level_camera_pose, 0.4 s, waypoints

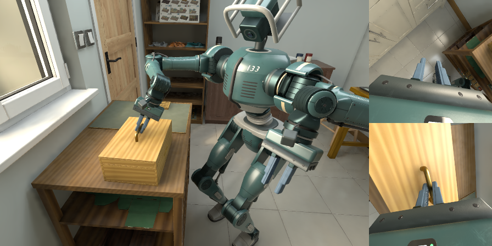R -177 427 714, -43 90 -10, -90 -42 12, 11. L 217 362 356, -28 94 -20, -56 1 83, 26. Base. Camera 578, 1 49 87, 100 -1 0
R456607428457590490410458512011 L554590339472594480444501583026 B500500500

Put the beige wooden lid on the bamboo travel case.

R456607428457590490410458512034 L554590339472594480444501583041
